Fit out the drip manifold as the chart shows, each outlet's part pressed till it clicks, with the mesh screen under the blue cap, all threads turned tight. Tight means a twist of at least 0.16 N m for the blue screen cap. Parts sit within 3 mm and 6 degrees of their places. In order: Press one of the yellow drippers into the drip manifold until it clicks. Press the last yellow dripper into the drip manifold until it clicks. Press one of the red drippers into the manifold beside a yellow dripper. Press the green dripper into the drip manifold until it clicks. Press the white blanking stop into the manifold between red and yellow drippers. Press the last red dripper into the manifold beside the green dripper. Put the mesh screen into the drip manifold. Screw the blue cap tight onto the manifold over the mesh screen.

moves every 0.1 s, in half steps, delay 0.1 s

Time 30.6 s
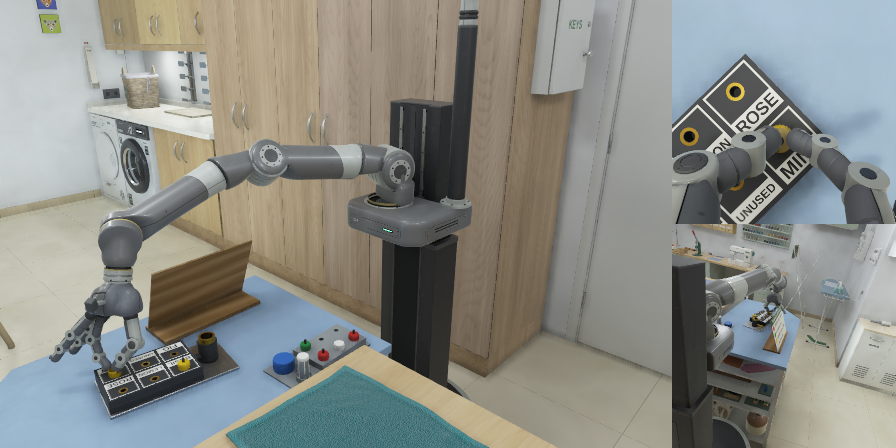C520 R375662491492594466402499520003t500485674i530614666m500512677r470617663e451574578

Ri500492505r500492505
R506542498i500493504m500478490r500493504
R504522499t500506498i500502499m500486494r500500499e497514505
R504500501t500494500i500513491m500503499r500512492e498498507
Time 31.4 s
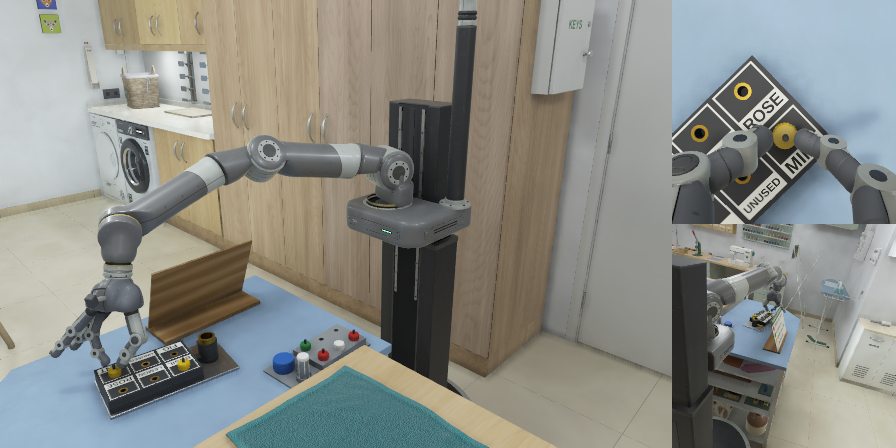C520 R377658491493594467402500520024t500475675i530620661m500523677r470621660e451569580

R574488512504510499500t500498500i500504496r500503497
R591490512505518496500i500503497r500503497
R604494514507526496500i500503497r500503497
R609496517509530495500i500503497r500503497
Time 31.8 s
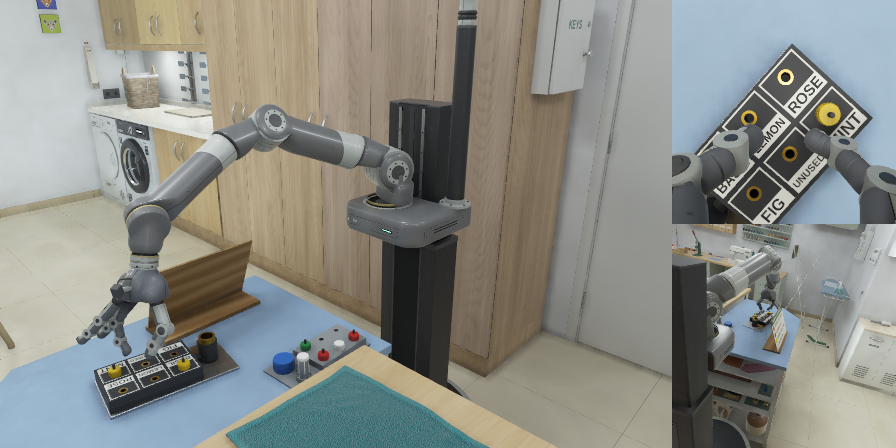C520 R392655493490595470404500530036t500470676i530621661m500529678r470619662e455550585

R609498517509532495500i500503497r500503497
R608500515509534493500i500503497r500503497e560436477
R608502515510536493500i500503497r500503497e561446474
R608502515510536493500i500506494r500504496
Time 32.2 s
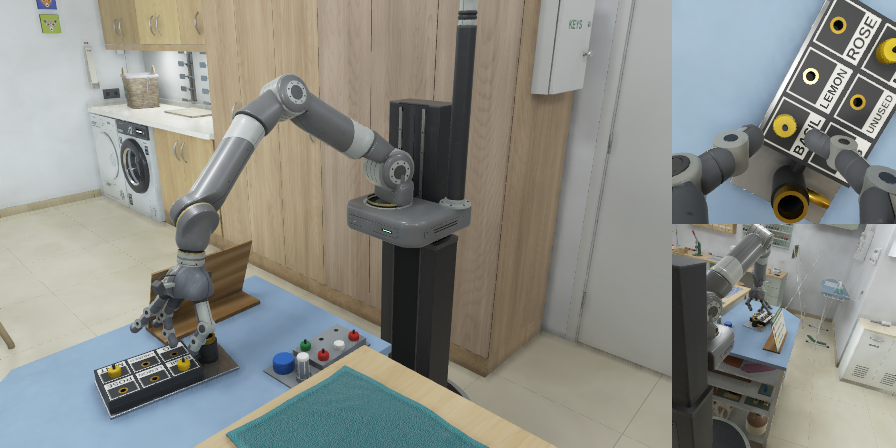C520 R413654497487596477413500549036t500470676i530619662m500529678r470617663e468532582

R608500513509536493500
R608500513508536492500r500506495
R606500516508534492500
R606500516508534492500
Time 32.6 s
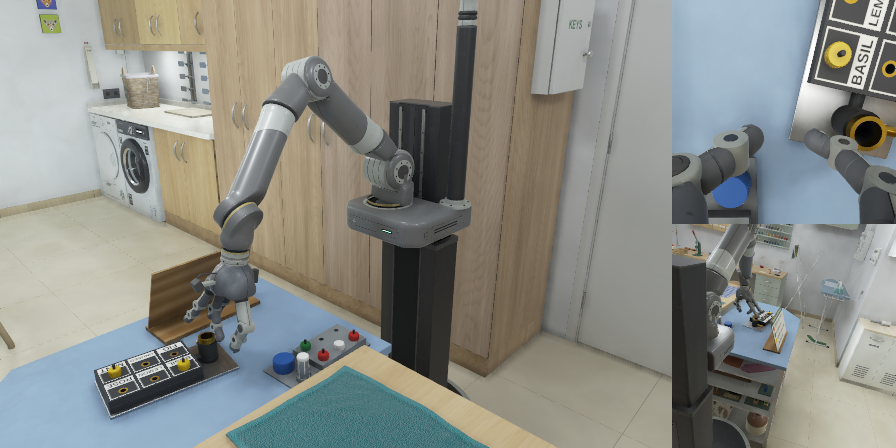C520 R440654501487598487432500574036t500470676i530619662m500529678r470616665e483522577

R608500513507536490500r500505496e546476487
R608500513507536490500r500505496
R604502514506534490500r500505496
R602502515503534489500r500505496
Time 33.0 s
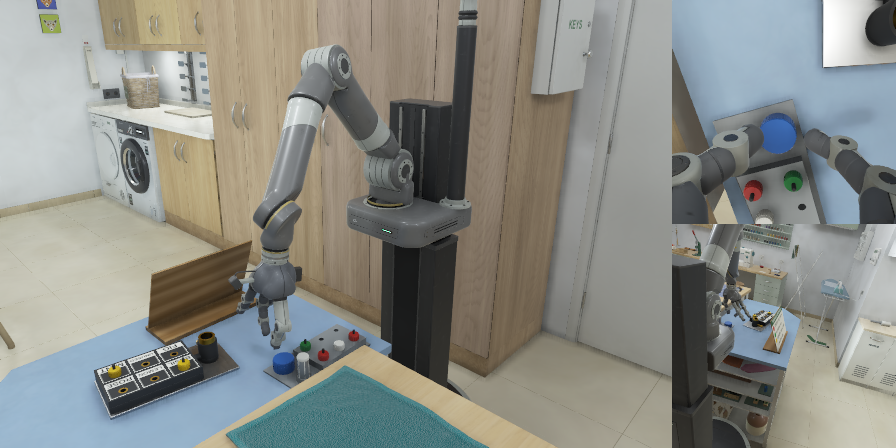C520 R463654505491599495455500589036t500470676i530619662m500529678r470620661e495515574

R594504515503534489500
R578506511504530491500
R560508508504524493500
R539512506502518493500r500502498
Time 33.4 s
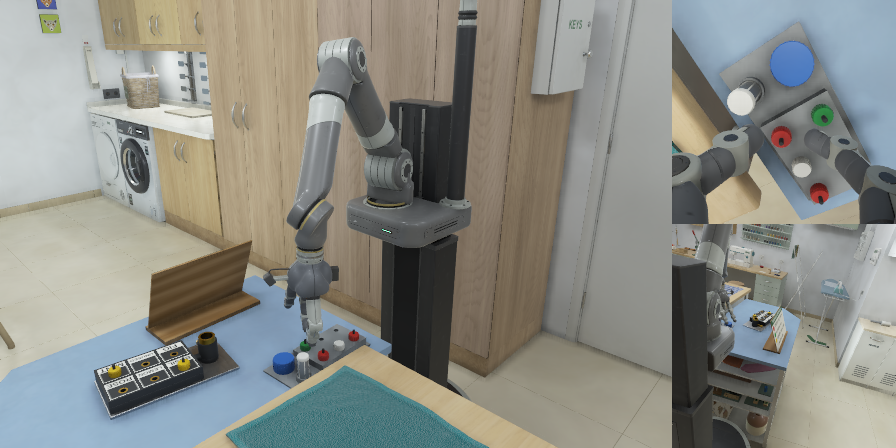C520 R484655509497600499479500598036t500470676i530619662m500529678r470623659e504512572

R520512505501512496500
hold
R502500499499502498500
Rr500503497
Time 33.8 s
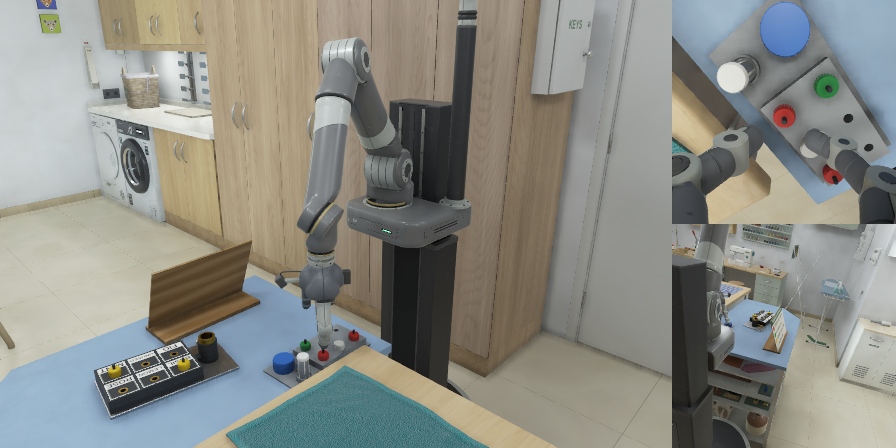C520 R489657510499600500489500599036t500470676i530619662m500529678r470623659e505512571

hold
R500504500
R500518500
R498532501e485518485
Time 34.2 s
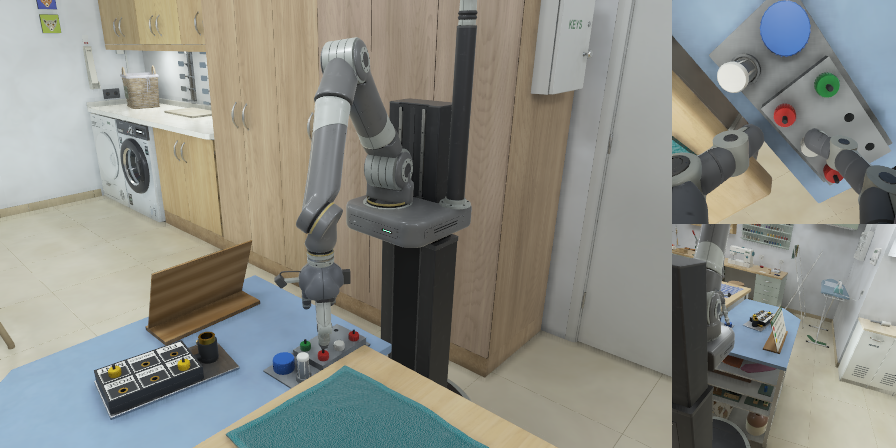C520 R489657510500600500489500599036t500470676i530619662m500529678r470622659e505512571

R498542501
R501544502t500505500m500495500r500502498
R501536502
R500524500m500495500
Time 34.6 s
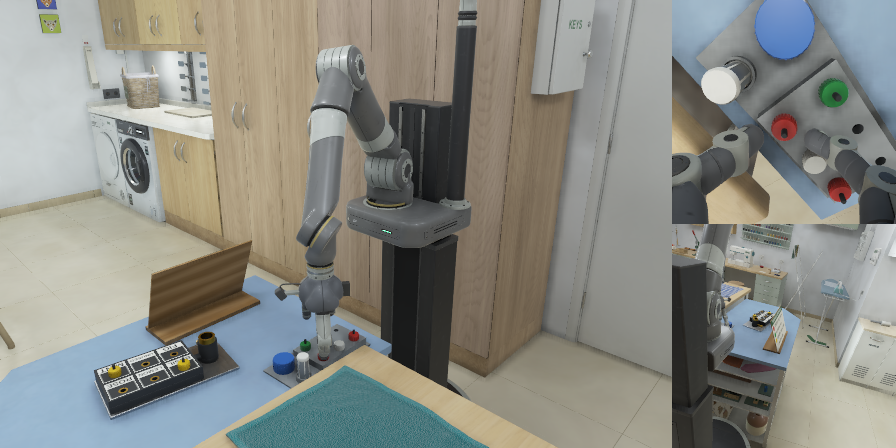C520 R489666510500600500489500599034t500470676i530619662m500528678r470622659e502517567

R500512500t500504500m500495500r500503497
R500504500t500504500m500495500
Rt500504500m500495500
Rt500501500m500498499
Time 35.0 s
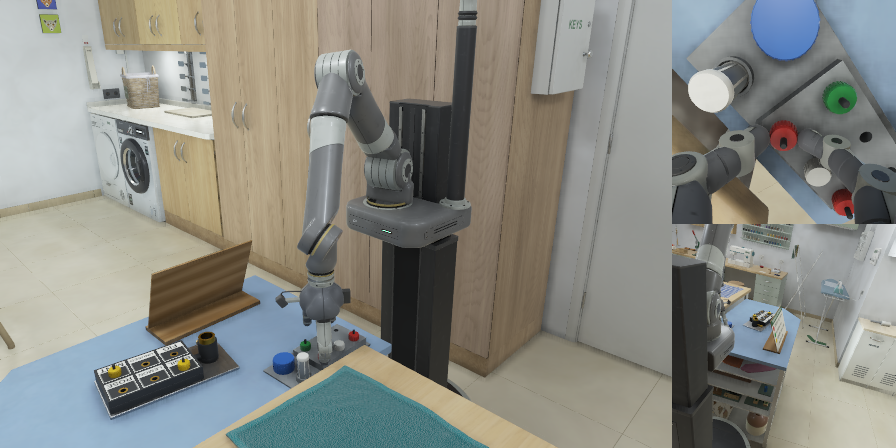C520 R489669510500600500489500599023t500475676i530619662m500522678r470621660e501519565

Rt500504499i500504496m500492497r500502498
Rt500507497i500500499m500487495r500498502
R500494500t500509497i500496503m500485495r500494505
R500476500t500510497i500494504m500485495r500492506
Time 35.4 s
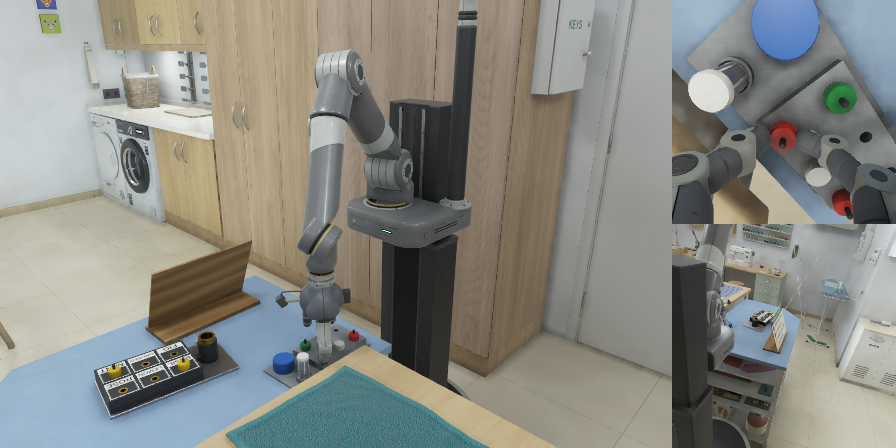C520 R489669510500600500489500599021t500476676i530616664m500520678r470619662e501519565

R494454502i500496503r500492506
R473436501i500498501m500486495r500494505
R448432500r500494504
R421450499i500501499r500496502e471492531
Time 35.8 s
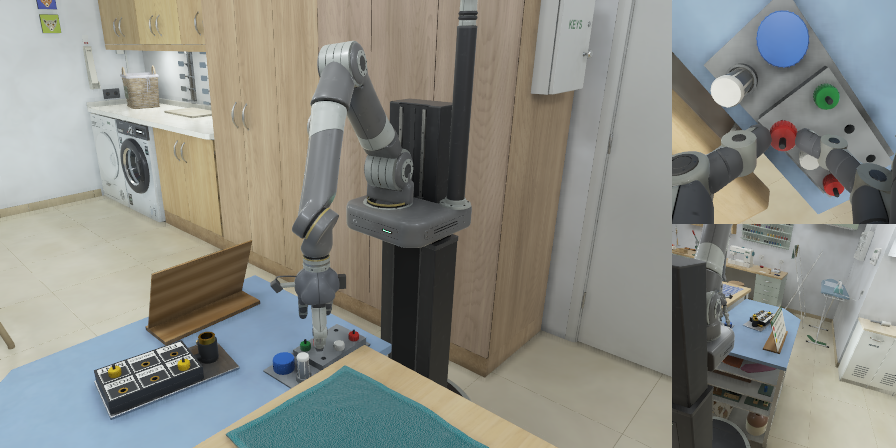C520 R485658510500600500489500599020t500476676i530606671m500520678r470611668e503514570

R401472501e455510519
R390488500e453520509
R390494500e451526503
R392498501e451530502
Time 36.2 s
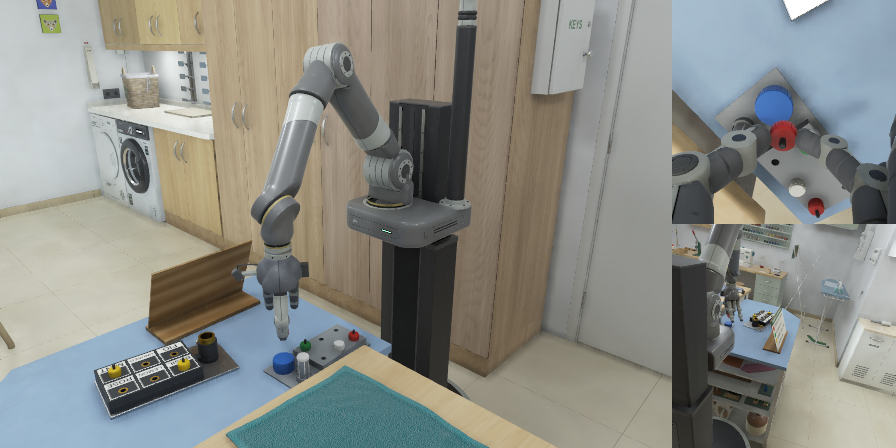C520 R464652509500600500489500599020t500476676i530604673m500520678r470602674e495515575

R390500502e452534501
R390500500e452536499
R390500500e452540499
R390500502e451544497
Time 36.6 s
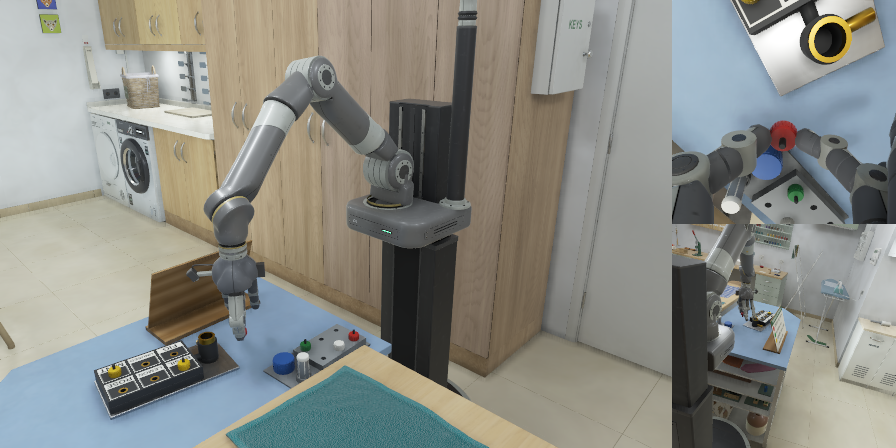C520 R439652509501600500489500599020t500476676i530603673m500520678r470602674e484522575

R392502501e453548497
R396500500e455550494
R402502501e457552495
R417500501
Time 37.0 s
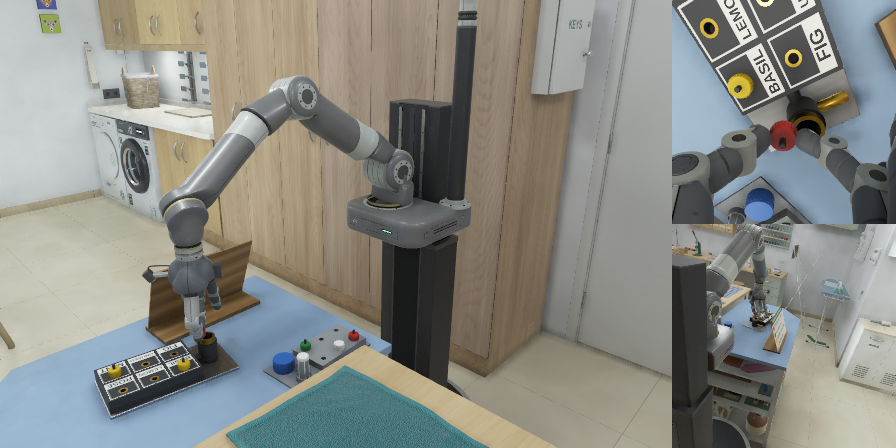C520 R419652509501600500489500599020t500476676i530603673m500520678r470602674e473533574

R436502501
R458502499
R475502499
R487500499
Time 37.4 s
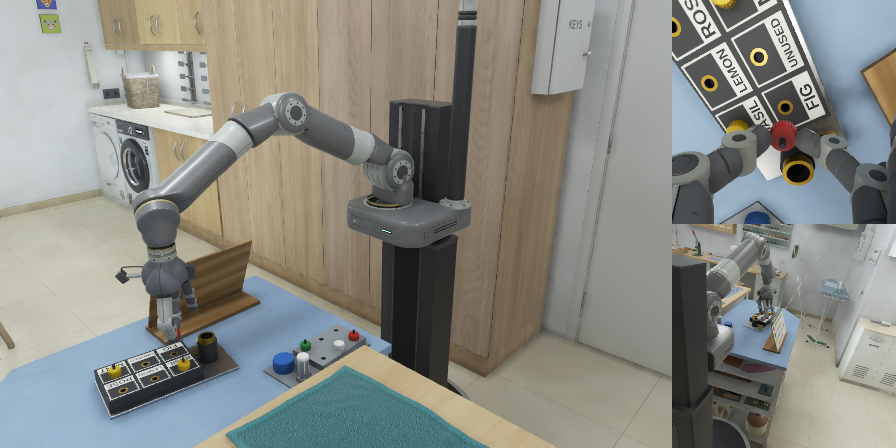C520 R404652509501600500489500599020t500476676i530603673m500520678r470602674e467542573

hold
hold
R500514500
R498530501t500513495m500481493
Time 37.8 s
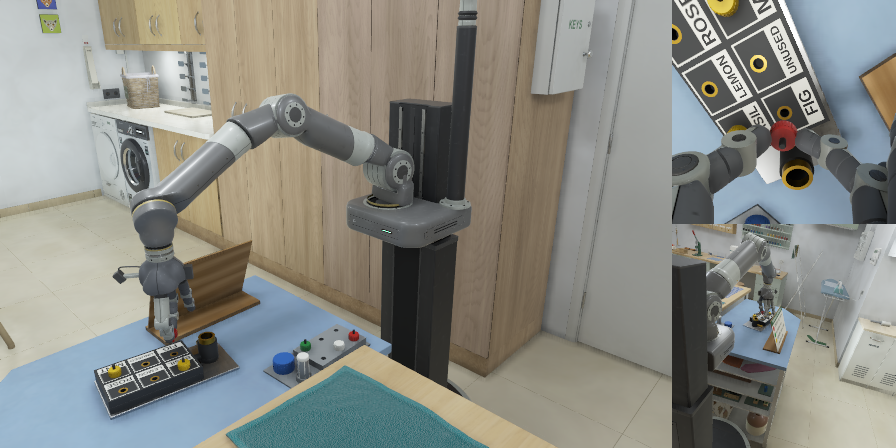C520 R402653509500600500489500599020t500476676i530603673m500520678r470602674e466543573

R498536501t500514494m500480492
R500530500t500515494m500479492
R500524500
R500520500
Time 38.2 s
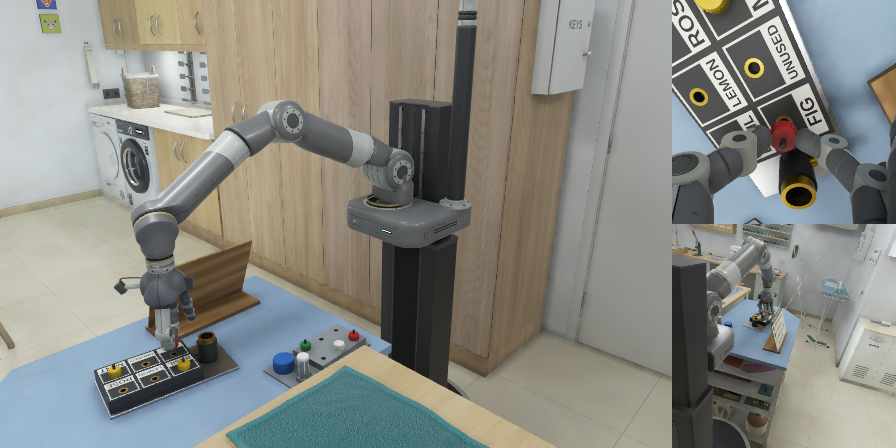C520 R402660509500600500489500599019t500477675i530603673m500520678r470602674e465546572

R500520500
R500522500
R501524502
R502526501
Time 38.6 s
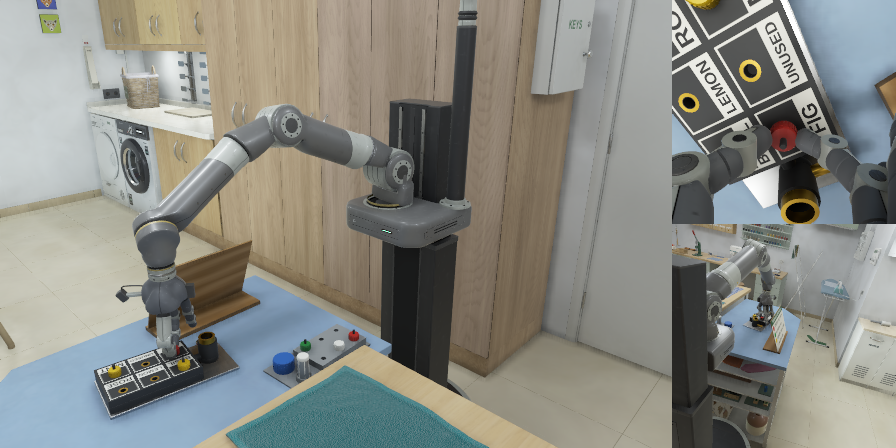C520 R402664509500600500489500599019t500477675i530603673m500520678r470602674e464549571

R502532501
R502538501
R503538503
hold
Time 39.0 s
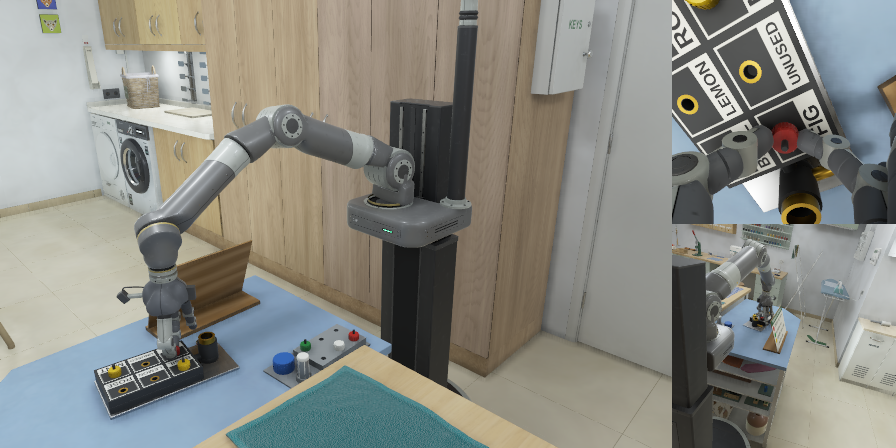C520 R402665509499600499489501599019t500478674i530603673m500521677r470602674e464550570

hold
R501514502t500506498i500502499m500488497r500503498
R501492502t500501500i500501500m500499500r500501500
R500472500t500499500m500501500e502486508
R509456502t500498500m500502500e508472512
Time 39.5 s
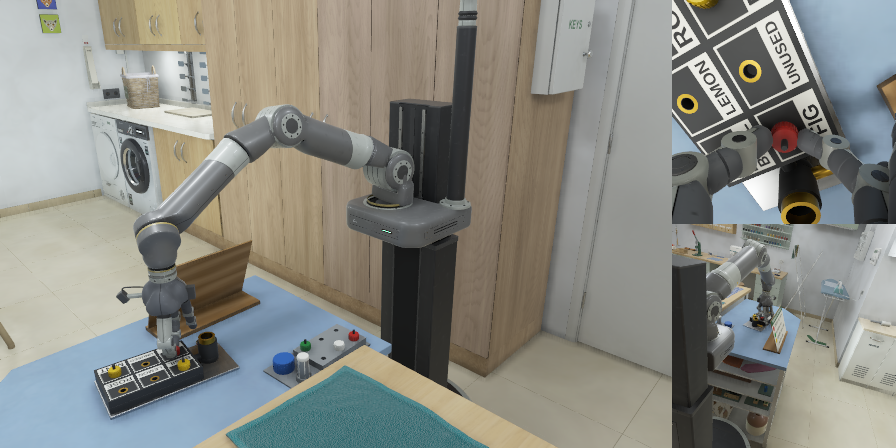C520 R402665509500600500489500599021t500477675i530604673m500521677r470601675e464549571

R541454505t500496500i500501499m500504500r500502499e523446514
R576466510t500494501i500511493m500505501r500512492e538426516
R597476512501498504500t500495501i500513491m500505501r500516489e550420515
R606486514500496506500t500496501i500516488r500511492
